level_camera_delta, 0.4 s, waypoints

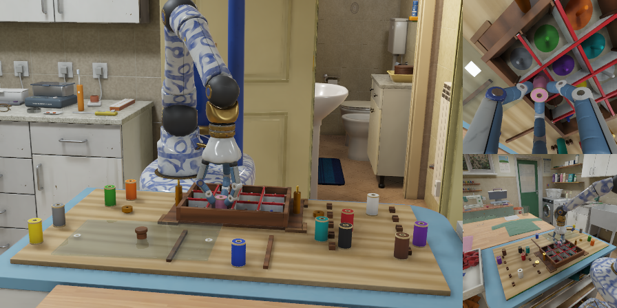R -21 433 1263, -1 100 -1, 97 1 26, 27, tips 0 -21 147, 18 11 146, -19 11 146. Base. Camera 501, 0 25 97, 100 -1 0

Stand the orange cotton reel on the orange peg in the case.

R490470510500500500512t500493500i506503500m495503500 B500499500
